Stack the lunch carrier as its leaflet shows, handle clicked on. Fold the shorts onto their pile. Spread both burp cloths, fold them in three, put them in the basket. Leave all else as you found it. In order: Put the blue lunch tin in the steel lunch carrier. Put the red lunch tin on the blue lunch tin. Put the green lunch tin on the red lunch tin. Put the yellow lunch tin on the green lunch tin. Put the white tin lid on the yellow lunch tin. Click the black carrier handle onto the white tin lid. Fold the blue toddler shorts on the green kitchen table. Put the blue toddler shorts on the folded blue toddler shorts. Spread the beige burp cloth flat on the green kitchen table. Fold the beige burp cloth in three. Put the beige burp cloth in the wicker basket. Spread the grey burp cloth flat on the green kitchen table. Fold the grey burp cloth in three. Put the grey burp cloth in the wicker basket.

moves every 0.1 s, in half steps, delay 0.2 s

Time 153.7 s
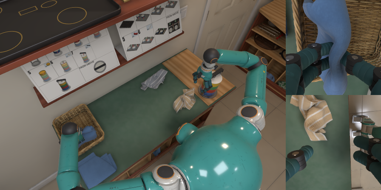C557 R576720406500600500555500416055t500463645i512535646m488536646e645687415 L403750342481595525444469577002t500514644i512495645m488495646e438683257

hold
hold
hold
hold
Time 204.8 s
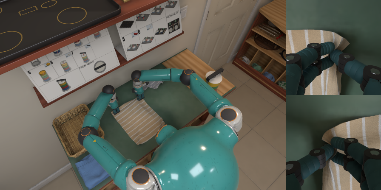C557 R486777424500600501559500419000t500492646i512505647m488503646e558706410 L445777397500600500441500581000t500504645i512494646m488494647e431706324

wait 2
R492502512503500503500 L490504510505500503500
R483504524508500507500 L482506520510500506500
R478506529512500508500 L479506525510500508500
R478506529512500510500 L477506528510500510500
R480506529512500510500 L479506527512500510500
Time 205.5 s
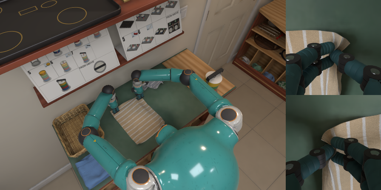C557 R483777428497600504559505419000t500492646i512505647m488503646e556706410 L443778400497600505441495581000t500504645i512494646m488494647e432707325

R479508527512500508500 L481506525512500508500
R479508525512500508500 L478506523510500508500
R481506525510500508500 L480506523510500508500
R489504517 L489504515
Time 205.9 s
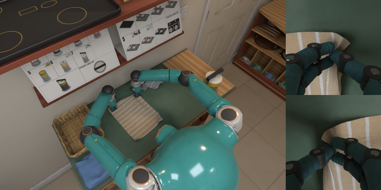C557 R478779434491599513558516420000t500492646i512505647m488503646e554707408 L438779406491599513442484580000t500504645i512494646m488494647e433707326

R497500507502502502500
hold
hold
hold
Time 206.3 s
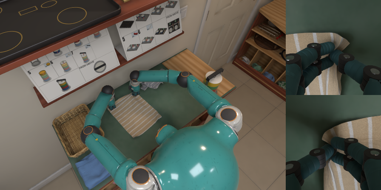C557 R476779437488598517557521421000t500492646i512505647m488503646e554707408 L436779408488598516443480580000t500504645i512494646m488494647e433708326

Rt500531480i500476486m500477487 Lt500470480i500524487m500524486
Rt500520488i500487492m500488493 Lt500482488i500513492m500514491
Rt500497497i500508498m500509499 Lt500506498i500493499m500493498
Rt500480500i500523500m500524500 Lt500524500i500479500m500479499
Rt500475501i500525501m500527501 Lt500528501i500476501m500476500
Ri500521501m500522501
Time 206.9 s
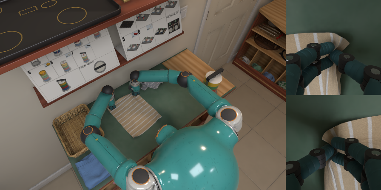C557 R476779437488598517557521421000t500492644i512507645m488506645e554707408 L436779408488598516443480580000t500506644i512492645m488492646e433708326

Rt500491500i500509500m500510500 Lt500510500i500491500m500491500
Lt500502500i500498500
Rm500499500
Rm500499500
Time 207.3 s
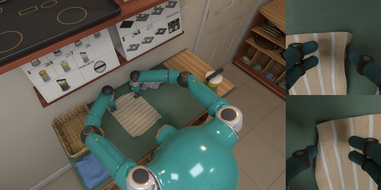C557 R476779437488598517557521421043t500470645i512530646m488530646e554707408 L436779408488598516443480579043t500531645i512471647m488471646e433708326

Lm500500501
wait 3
R513490483495498497500 L515488482497498497500
R529478465490496494500e526478517 L531476463492496493500
R541470454490494492500 L542470450488494492500
R548472446490494490500 L553472441488494490500
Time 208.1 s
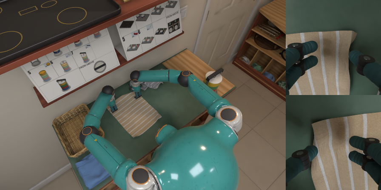C557 R479777433490599513559517421042t500470645i512530646m488529646e557705410 L439777404490599514441483579042t500530645i512471647m488471647e431706324

R553478443490496492500 L558478438490496492500
R555482445493496495500 L558484436493498495500
R557486442495496495500 L558488436495498495500
R557488442495498495500 L558490436495496495500
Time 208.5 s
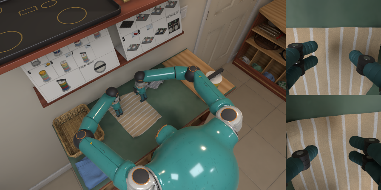C557 R490772420495600507562509422042t500470645i512530646m488529646e567702414 L451772391495600507438492578042t500530645i512471647m488471647e426704318

R557490442495498495500 L558490436495496495500
R555490445495496495500e541488509 L558488436495498497500
R554490447495496495500e537486508 L556488438495498497500
R548490450495498495500 L553490443495498495500
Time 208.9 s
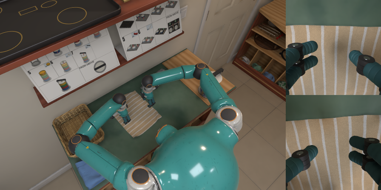C557 R503769407498600504564504423042t500470645i512530646m488529646e577700417 L464769376497600504436496577042t500530645i512471647m488471647e423703314

R540492458495498497500 L545494453495498495500
R528492469496498499500 L531494466495498497500e500494500
R515498484 L517498482
R505500495
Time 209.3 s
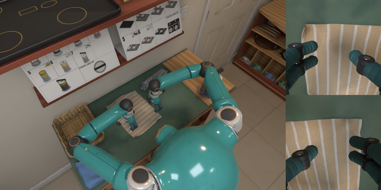C557 R512767398499600500566501424042t500470645i512530646m488529646e583698418 L474767366500600500435500576042t500530645i512471647m488471647e422703312

R500502500500500498500
hold
hold
hold
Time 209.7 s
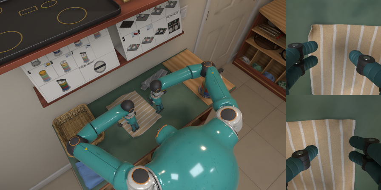C557 R513767398500600500566500425042t500470645i512530646m488529646e583698418 L475768365500600500435500576042t500530645i512471647m488471647e422703312

hold
L500498500
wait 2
L500500502
hold
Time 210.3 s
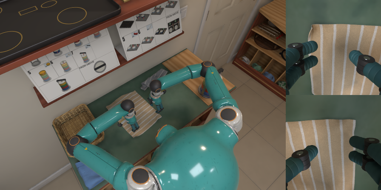C557 R513767398500600500566500425042t500470645i512530646m488529646e583698418 L475767365500600500435500576042t500530645i512471647m488471647e422702312

L500500500
R503508495 L505510495
R510526488 L511526485
R514542480 L516540478500498500500
R516546478 L519546475
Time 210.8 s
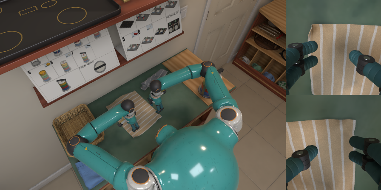C557 R513769397500600500566500425042t500470645i512530646m488529646e584700418 L476769364500600500435500576042t500530645i512471647m488471647e422704312

R514546480500498500500 L520548477
R511550483 L515548482
R506546490 L510548488
R503540495 L505542495
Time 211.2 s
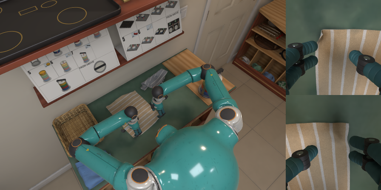C557 R516779392500600500566500425042t500470645i512530646m488529646e584706417 L479779359500600500434500575042t500530645i512471647m488471647e423711311

R502528498 L502530498
R500514500 L500514500
hold
hold
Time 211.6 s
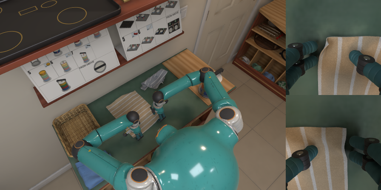C557 R517787391500600500566500425042t500470645i512530646m488529646e584710417 L480787358500600500434500575042t500530645i512471647m488471647e424715311

hold
Rt500505500i500495500m500495500 Lt500495500i500505500m500506500
hold
Lt500495500i500505500
Rt500505500i500495500m500496500 Lt500495500i500505500m500506500
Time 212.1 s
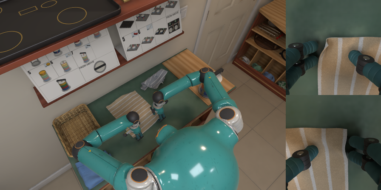C557 R517787391500600500566500425036t500473645i512527646m488526646e584710417 L480787358501600500434500575037t500527645i512474647m488473647e424715311

Rt500505500i500495500m500496500 Lt500495500i500505500m500506500
Rm500496500 Lt500495500i500505500m500506500
Rt500505500i500495500m500496500 Lt500495500i500505500m500506499
Rt500504500i500495500m500496500 Lt500495500i500505500m500506500
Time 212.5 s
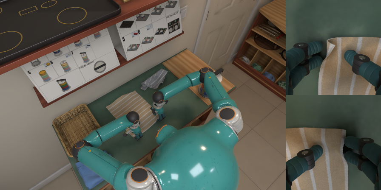C557 R517787391500600500566500425026t500478645i512521646m488522646e584710417 L480787358500600500434500575026t500523646i512479647m488479647e424715311

Rt500504500m500496500 Lt500494500i500505500m500506500
Rt500504500i500495500m500496500 Lt500494500i500505500m500505500
Rt500504500i500495500m500496500 Lt500494500i500505500m500506500
Rt500504500i500495500m500496500 Lt500493499i500505500m500506499
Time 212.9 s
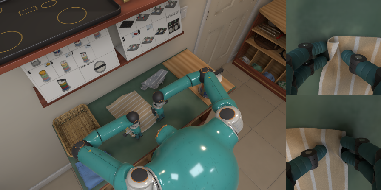C557 R517787391500600500566500425017t500483645i512517646m488517646e584710417 L480786358500600500434500575016t500519646i512485647m488485647e424714311

Rt500504500i500495500m500496500 Lt500493499i500505500m500506500
Rt500504500i500495500m500496500 Lt500493499i500505500m500506500
Rt500504500i500495500m500496500 Lt500494500i500505500m500505500
Rt500504500i500495500m500495500 Lt500494500i500505500m500506500
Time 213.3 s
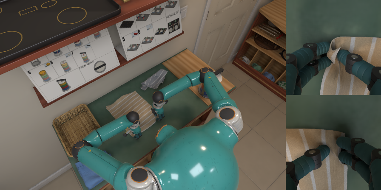C557 R517787391500600500566500425007t500488645i512511647m488513646e584710417 L480786358500600500434500575005t500513646i512490647m488491647e424714311

Rt500504500i500495500m500495500 Lt500499499i500506499m500506499
Rt500505500i500495500m500495500 Li500506500m500507499
Rt500505500i500495500m500495500 Li500506500
Rt500506500i500494500m500494500 Lt500497499i500501500m500502499
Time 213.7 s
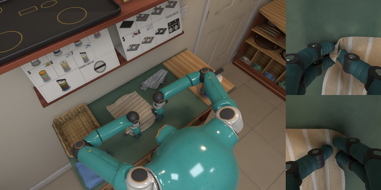C557 R517787391500600500566500425000t500491646i512506647m488510647e584710417 L480786358500600500434500575000t500512646i512495647m488496647e424714311

Rt500501499m500493499 Lt500485494i500508495m500510495
Rm500491499 Lt500474487i500516490m500518490
Rt500511495i500492496m500491496 Lt500469481i500521486m500524485
Rt500524488i500484491m500484491
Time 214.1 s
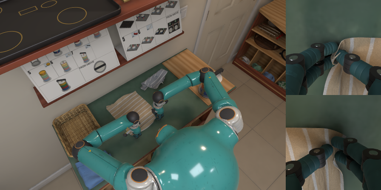C557 R517786391500600500566500425000t500489647i512504648m488507648e584710417 L480787358500600500434500575000t500509645i512499646m488497647e424715311

Rt500534480i500476485m500476485 Li500519488
Rt500534478i500474484m500474484 Li500518489
Rm500477487
Rt500527481
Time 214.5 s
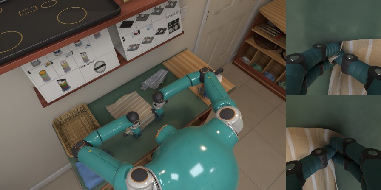C557 R517786391500600500566500425000t500497644i512502647m488503646e584710417 L480787358500600500434500575000t500508644i512501644m488497647e424715311

Ri500476485
Ri500487491
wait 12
R507490494 L505490493
R513482487 L511482485
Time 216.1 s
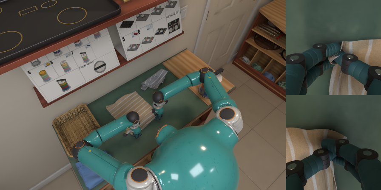C557 R517786391500600500566500425000t500498644i512492642m488504646e584710417 L480787358500600500434500575000t500508644i512501644m488497647e424715311

R517482482498500498500 L517482482498500498500
R518490480495500495500 L518488480495500495500
R518494480492500493500 L518494478492500493500
R518494482492500493500 L518496478492500493500
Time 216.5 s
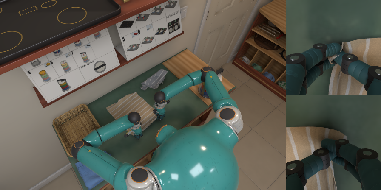C557 R520783388502600498566497425000t500498644i512492642m488504646e586708417 L484783355502600498434503575000t500508644i512502644m488497647e424714311

R512498489 L512498487
R505500495
hold
hold
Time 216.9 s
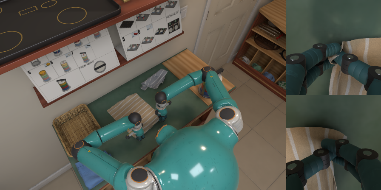C557 R523783385505600495566493425000t500498644i512492642m488504646e587708417 L486783352505600495434507575000t500508644i512502644m488497647e424714311

R507502492498500498500 L507500492498500498500
R515502484497500497500 L515502482495500497500
R520502481497500497500 L518504480495500497500e500500502
R518502480495500497500 L516504480495498497500
R518504480495500495500 L517502482497498497500
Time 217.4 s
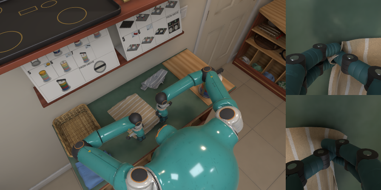C557 R525783382506600493566491425000t500498644i512492642m488504646e587709417 L488783349506600493435510575000t500508644i512502644m488497647e424715311

R518504480 L516502480495500497500
R518504480497500497500 L516502480495500497500
R518504482495500495500 L517504482495500495500
R518504482495500495500 L517504482
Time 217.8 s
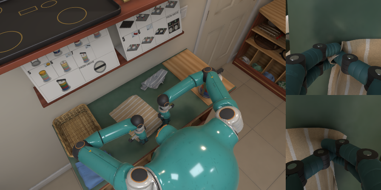C557 R529783378509599491566487426000t500498644i512492642m488504646e588710417 L492783345508599490434513574000t500508644i512502644m488497647e425716311

R517502482495500497500 L515502482497500497500
R510500490 L510502488
R503500497
hold
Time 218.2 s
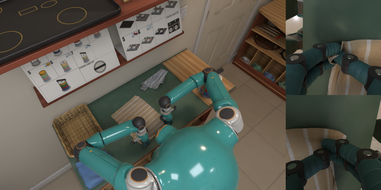C557 R532784374511598487565483426000t500498644i512492642m488504646e590710417 L495784341511599487435517574000t500508644i512502644m488497647e425718311

hold
R495484505 L495484505
R488466513 L490470510
R485458518 L487464515
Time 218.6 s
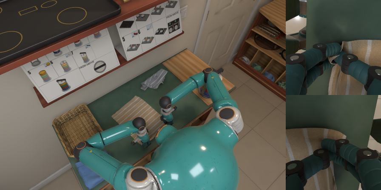C557 R532783374511598487565483426000t500498644i512492642m488504646e589710417 L495783341511599487435517574000t500508644i512502644m488497647e425717311

R483462518500498498500 L485468516498498498500
R480464523e487470505 L482470518
R477468526500498498500 L480474521
R475474528498498498500 L478476523500498498500
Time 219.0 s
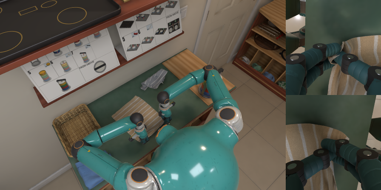C557 R528774378512598487566482427000t500498644i512492642m488504646e587704418 L492776345512598487434518573000t500508644i512502644m488497647e423712311

R474478530498498498500 L477480526498498498500
R472482533497498497500 L475486526498498498500
R470486533 L475488528497498497500
R469492534497498497500 L473494528495498497500
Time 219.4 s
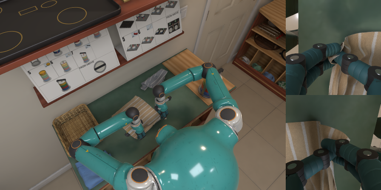C557 R523769385514598485567480428000t500498644i512492642m488504646e584701418 L487771350513598486434520572000t500508644i512502644m488497647e422709311

R469498534495498495500 L472498529495498497500
R469506534495500495500 L473504528495498495500
R470510533495500495500 L473510528495498495500
R472516531495498495500 L475516526494500493500
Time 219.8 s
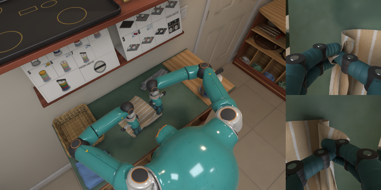C557 R516769392517597482566475429000t500498644i512492642m488504646e578701417 L481771357517597482433524570000t500508644i512502644m488497647e423708311

R472522531495498495500 L475518526495500495500
R473526528495498495500 L477522524495498495500
R475530526495500495500 L478526523495498495500
R479534525495500495500 L482528520495500495500
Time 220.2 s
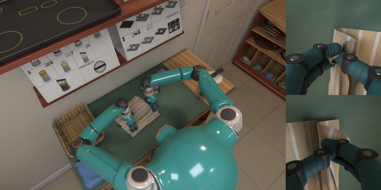C557 R510773399521595478566469432000t500498644i512492642m488504646e570704415 L476775363521595478434531569000t500508644i512502644m488497647e424711313

R480534523495500495500t500526482 L483528518495500495500
R482534520495500495500 L485528518495500495500
R485532516495500495500t500522484 L485526516495500497500
R490520510 L490516508498500498500
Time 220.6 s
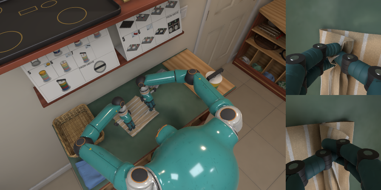C557 R505780404525593474565464433000t500502642i512493642m488505647e563709412 L472781367525593474435536567000t500508644i512502644m488497647e427714315

hold
hold
hold
R507498494 L507498494
